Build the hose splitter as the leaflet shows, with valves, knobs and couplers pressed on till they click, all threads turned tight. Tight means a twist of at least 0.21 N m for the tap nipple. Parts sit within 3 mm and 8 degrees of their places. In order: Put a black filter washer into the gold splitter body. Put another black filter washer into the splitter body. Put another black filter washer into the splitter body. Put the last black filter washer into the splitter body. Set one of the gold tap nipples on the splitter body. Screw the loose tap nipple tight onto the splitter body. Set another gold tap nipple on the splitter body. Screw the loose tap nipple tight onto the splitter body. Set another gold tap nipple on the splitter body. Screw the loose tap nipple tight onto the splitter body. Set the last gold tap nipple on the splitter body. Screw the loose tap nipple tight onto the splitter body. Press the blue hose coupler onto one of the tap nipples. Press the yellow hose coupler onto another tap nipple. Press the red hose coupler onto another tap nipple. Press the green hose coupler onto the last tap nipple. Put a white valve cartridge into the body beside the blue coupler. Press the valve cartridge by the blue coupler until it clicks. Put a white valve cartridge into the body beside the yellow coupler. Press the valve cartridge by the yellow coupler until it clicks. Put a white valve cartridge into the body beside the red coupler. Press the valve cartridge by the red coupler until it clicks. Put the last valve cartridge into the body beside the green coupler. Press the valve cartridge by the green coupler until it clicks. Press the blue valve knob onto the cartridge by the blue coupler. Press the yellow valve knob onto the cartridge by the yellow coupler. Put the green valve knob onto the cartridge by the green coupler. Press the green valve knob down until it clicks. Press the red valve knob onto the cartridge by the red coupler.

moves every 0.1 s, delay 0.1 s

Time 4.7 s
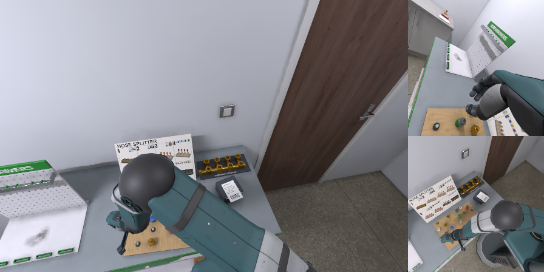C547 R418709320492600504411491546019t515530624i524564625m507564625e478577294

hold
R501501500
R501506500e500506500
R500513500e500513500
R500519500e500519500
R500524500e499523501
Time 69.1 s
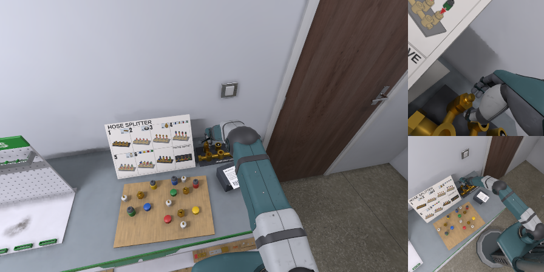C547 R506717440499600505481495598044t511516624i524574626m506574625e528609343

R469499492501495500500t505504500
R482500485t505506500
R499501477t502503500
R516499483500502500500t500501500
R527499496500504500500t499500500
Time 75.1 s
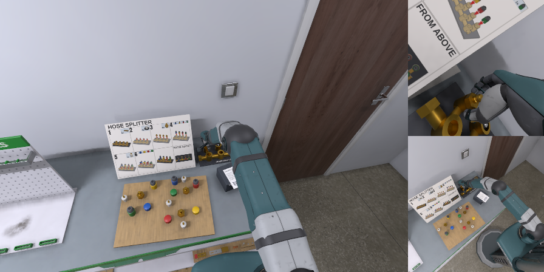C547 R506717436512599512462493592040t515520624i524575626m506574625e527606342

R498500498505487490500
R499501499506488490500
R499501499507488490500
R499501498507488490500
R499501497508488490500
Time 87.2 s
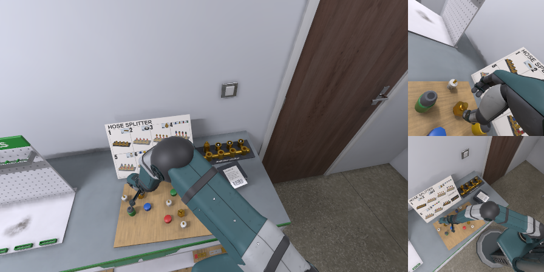C547 R424712363494600506426492567043t515518624i524576625m507576625e485587313

hold
hold
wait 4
R501508500
R501517500
R502525500
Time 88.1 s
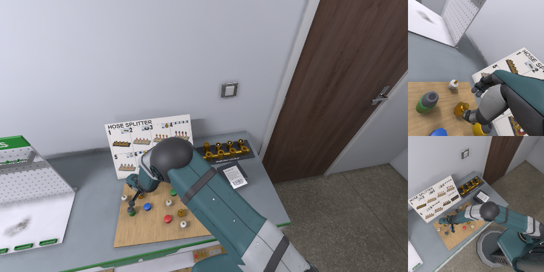C547 R423713363494600506426492567043t515518624i524576625m507576625e485588313

R502526500
R502523499
R501517499
R500508500
R500502500
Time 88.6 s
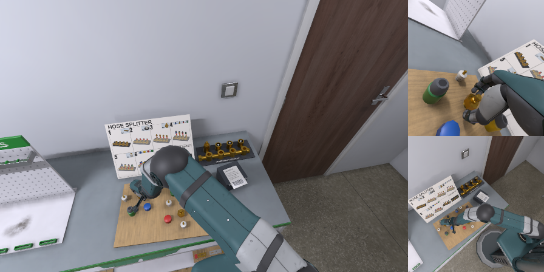C547 R424725363494600505426492567043t515518624i524576625m507576625e482597315

hold
hold
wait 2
Rt500505500i500495500m500495500
hold
Ri500495500m500495500
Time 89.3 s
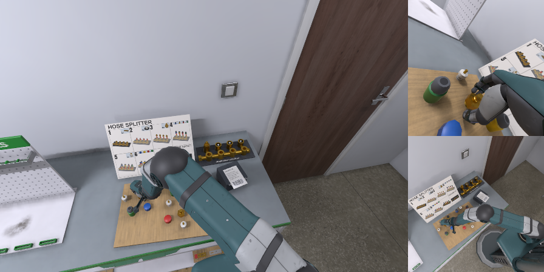C547 R424726363494600506426492567042t515518624i524575625m507575625e482598315

Rt500504500i500495500m500499500
Ri500495500
Rt500504500i500495500
Rt500504500i500501500
Rt501513497i499493498m500493498
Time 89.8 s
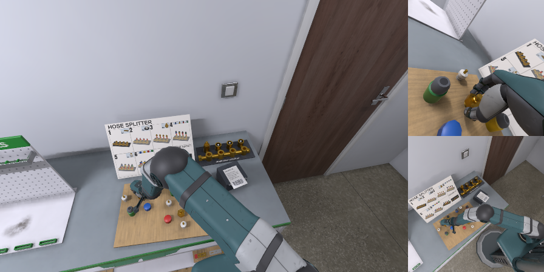C547 R424726363494600506426492567031t515524624i524568626m506571626e482598315

Rt502526492i498486496m499486495
Rt503528490i498484495m499485494
Rt503529490i498483495m499485495
hold
Rm500487496
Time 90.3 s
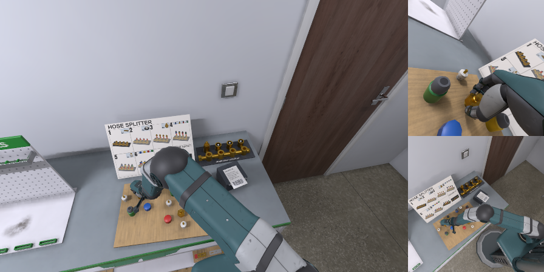C547 R424726363494600506426492567025t515527624i524567625m506568624e482598315

Rt503529489
hold
R500493500
R500480500
R502466502
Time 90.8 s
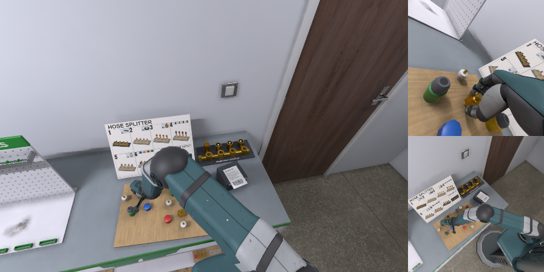C547 R424725363494600506426492567025t515527624i525567625m506567625e483597315

R506456505500501500500t503530488i497482494m500486494
R515457512500504500500
R527468521500507500500t504534485i496480493m500485493
R537481529500509500500t504538483i496478492m500483493
R541489533500509500500t505539481i496477491m500482492
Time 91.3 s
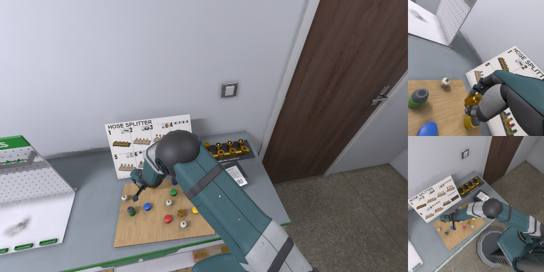C547 R430706368494600506430491570025t515527624i524567625m506567625e490581314

R543493534500510499500
R543494534500510499500m499482492
R544495533500510500500
R544495534500510500500
R544494534500510500500
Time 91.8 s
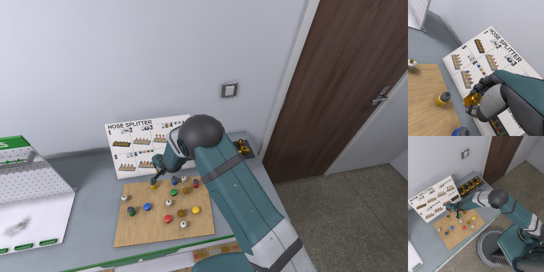C547 R452702384495600507443491582023t515529623i524567625m506566624e501578321

R544494535500510500500
R544494534500509500500
R544495534500509499500
R544494534500509500500
R544494533500509500500
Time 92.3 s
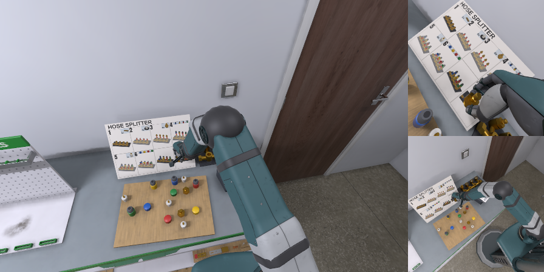C547 R473699401496600508458492590023t515529623i524567625m506566624e512577327

R544494534501509500500
R545495534501509500500
R545495533500509500500
R544494533500508500500
R544494533500508500500t506537482i497475490m499484493
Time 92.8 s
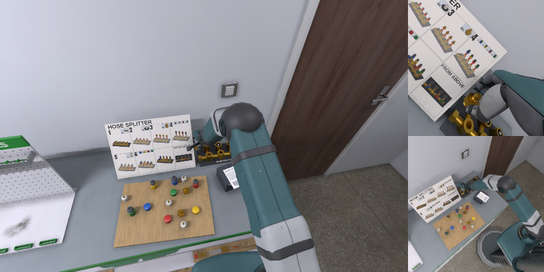C547 R496697419497600508474492596023t515529623i524567625m506566624e523580332

R544495533500508500500
R542501531501507500500
R538509529501506500500m500486494
R530521522500505500500
R520530515500503500500
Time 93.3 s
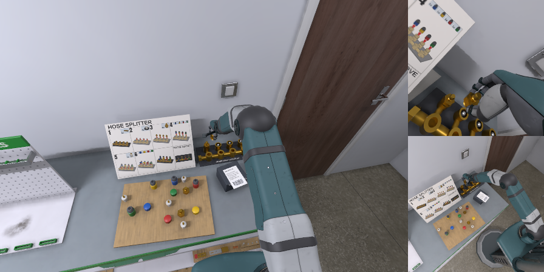C547 R517697435499600508487492599021t514529623i526567625m505564624e533587338

R511534508501502500500
R505531503
R502522500
Rt508535484m501488495
R500502499t507528489i494479493m501491497
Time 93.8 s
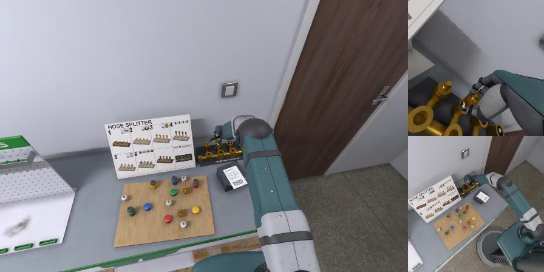C547 R522711439499600508490492599021t514529623i526567625m505564624e536601343

Rt507526490i494480493m501493498
hold
Rt504527490
hold
hold
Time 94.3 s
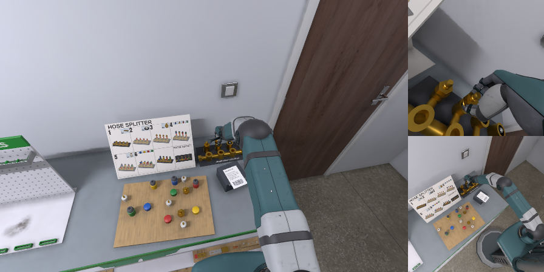C547 R522712439499600509490491599022t518529624i523568626m506564624e535601343

hold
hold
R502505501502501501500t501527490
R504510501503502501500
R504512501502502501500
R502510501
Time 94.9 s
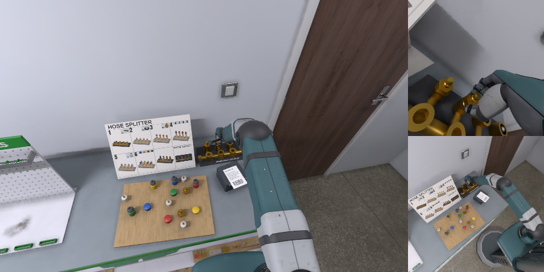C547 R523715439498599511492489599023t517528624i523568626m506564624e536603343

R501506500
R500502500
R500502500t502530488i497477491m500491496
Rt503534485i497475490m500489495
Rt502528489i498480493m500491496
Rt501510497i499493498m500497499
R500502500t500498500i500501500m500501500
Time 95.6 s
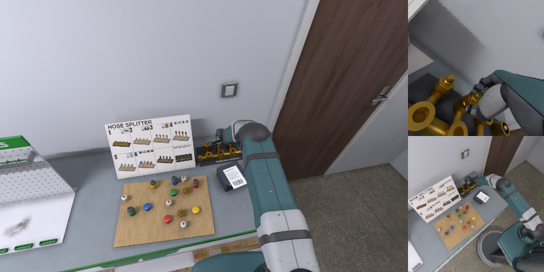C547 R523716440498599511493489599022t516529623i524568626m506564625e536605344

Rt500496500i499503500m500503500
Rt500495500i499505500m500505500
Rt500491501i499507500m501509501
Rt499493501i500504500
Rt499496501i501500500
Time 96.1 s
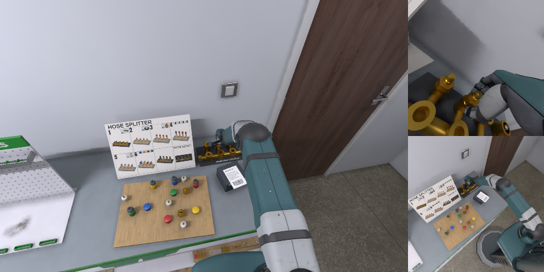C547 R523717440498599511493488599034t516523624i523574626m506570625e536605344

Rm500501500
hold
hold
R483498499497496499500
R469497497494493498500
R474498492495495498500
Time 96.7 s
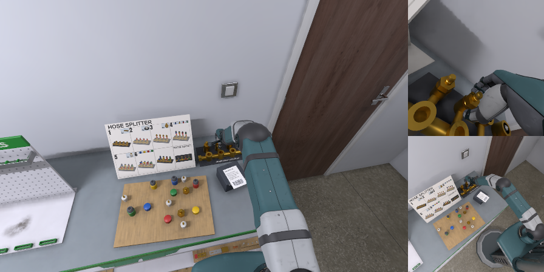C547 R521717439498599510491490599041t515519625i524574626m506575626e535605344

R493499488
R513500492499502500500
R526500498499504500500
R532501502500505500500
R534501504500506500500m499493499
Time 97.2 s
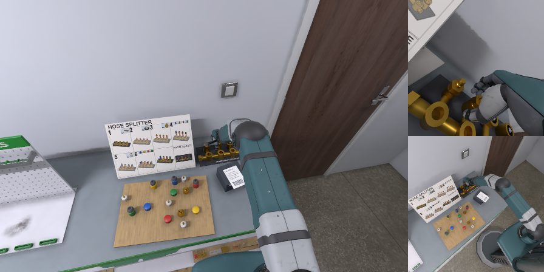C547 R521716436500600505489495599044t515519625i524575626m507581627e536603343

R523501513i499497499m499492498
R508501522i498493499m500498499
R488501517500498500500i499497499
R474500506500496500500
R468499498500495500500
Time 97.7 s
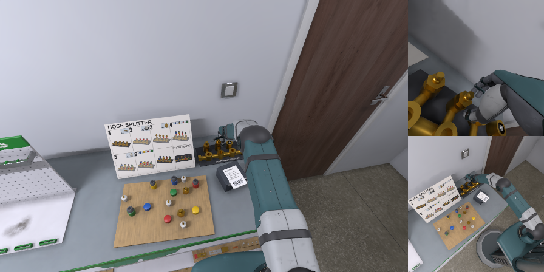C547 R526716443500600505493495600040t515519625i524574625m506574625e537609344

R469499495501495500500i500501501
R480500486t504506500
R497501477
R514500482500502500500t500501500
R526500494499504500500
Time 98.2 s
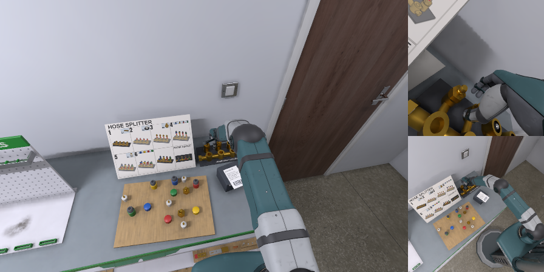C547 R516716436499600506486494599039t516520625i524574626m506574625e533603343

R532501502499505500500
R534501504499506500500
R523500513m499493499
R508500522i499494499m500498500
R488501517500498500500
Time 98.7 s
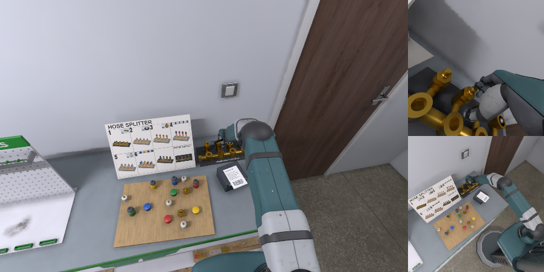C547 R528716439499600505493495600041t515520625i524577626m506574625e538605344

R474501505500496500500
R468500498501495500500m500501500
R469499495501495500500t505503500i500501500
R480500486t505505499
R497501477t502503499
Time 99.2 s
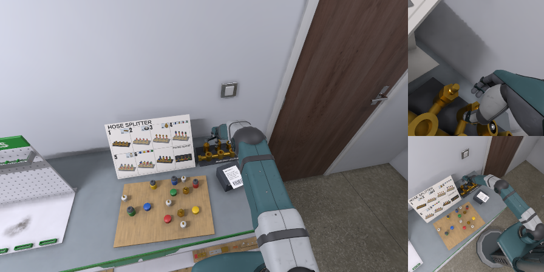C547 R516716442500600505487495599042t514517625i524574625m506574625e533609344

R514500482500502500500t500501500
R526499494500504500500t499499500
R532500503500505500500
R534501505499505500500m499493499
R523501513499504500500i499497500m499492499
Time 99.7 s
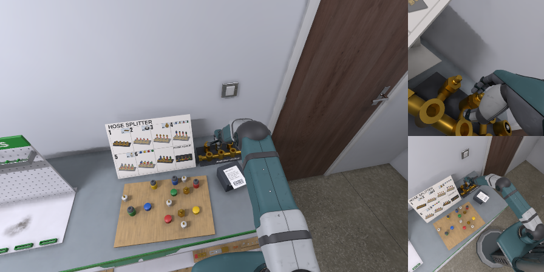C547 R523716436500600506490494599044t515519624i524577626m507580626e536603343

R508501521i499494500m500498500
R488501517500498500500
R474500506500496500500i500499500m500501500
R468499498500495500500m500501500
R469499495501495500500i500501500
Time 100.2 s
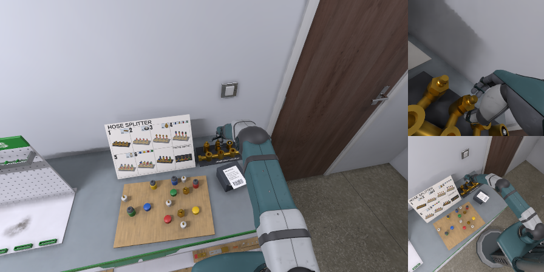C547 R523717443500600505491495599043t511516624i524574626m507574625e536609344

R480500486t504505500
R496501477
R514500482500502500500t500501500
R526500494500504500500
R532500502499505500500
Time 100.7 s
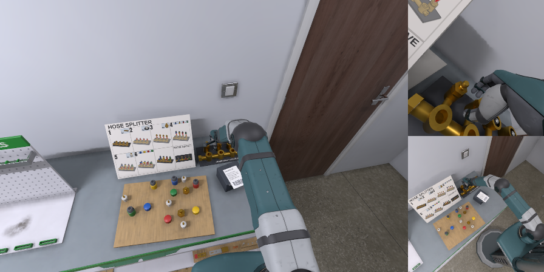C547 R517717436499600506487494599040t516519624i524574626m507575625e533604343

R535501502499506500500m498494499
R525500500m499492498
R513501499i498493499m500497499
R502501499i499492499m501500500
Ri499493499m500501501
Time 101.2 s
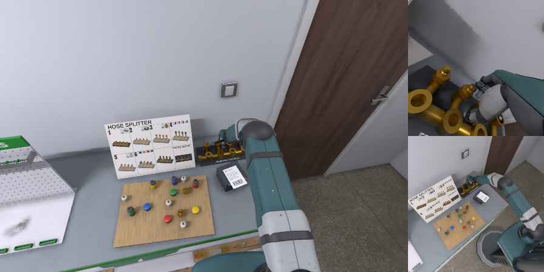C547 R528717437500600506494494600041t515520624i524578626m506573625e538603344

R501500499i500493499
R501500501
R498500512i500493499
R495500522
R485500517500498500500i500499500
